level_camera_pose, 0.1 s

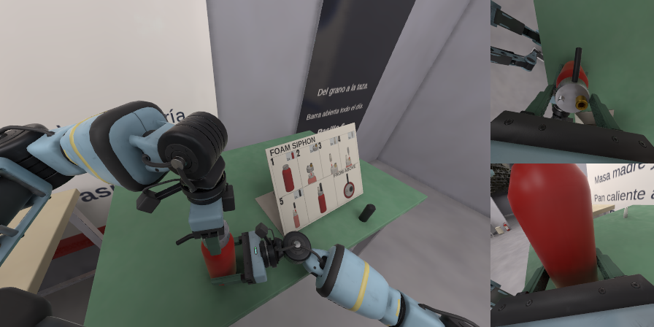R -73 469 188, -98 19 -9, -9 -1 100, 76. L -64 319 189, 1 100 0, -16 0 99, 68. Base. Head 12 37. Camera 524, 0 60 80, 100 0 0
R482617297402519491491499600076 L484580297501600500484500599068 B500500500 E500500

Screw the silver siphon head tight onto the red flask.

R482617297402519491491499600064 L484580297501600500483500599073 E499500
